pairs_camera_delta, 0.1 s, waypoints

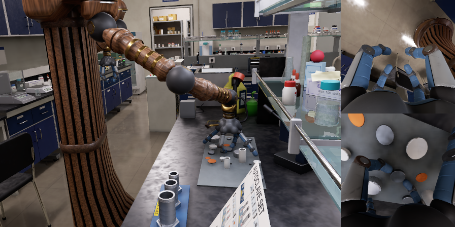R 300 192 1465, 4 96 27, 64 -24 73, 47, tips 0 -33 163, 146 0 158, 0 33 163, -146 0 157. L -467 -260 2163, 4 96 27, 92 7 -38, 60, tips 0 40 179, 39 0 178, 0 -39 178, -39 0 178. Base. Camera 606, -4 -96 -27

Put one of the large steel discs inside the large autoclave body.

R: position x=+0 y=-7 z=-2 grip=-1 thumb thumb_x=+0 thumb_y=+0 thumb_z=+1 index index_x=+0 index_y=+0 index_z=+0 middle middle_x=+0 middle_y=+0 middle_z=+0 ring ring_x=+0 ring_y=+0 ring_z=+1 | L: position x=+0 y=+0 z=+0 rotation rx=+0.1 ry=+0.2 rz=+0.0 grip=-1 thumb thumb_x=+0 thumb_y=+0 thumb_z=+0 index index_x=+0 index_y=+0 index_z=+0 middle middle_x=+0 middle_y=+0 middle_z=+0 ring ring_x=+0 ring_y=+0 ring_z=+0 | base forward=+0 left=+0 turn_left=+0.0
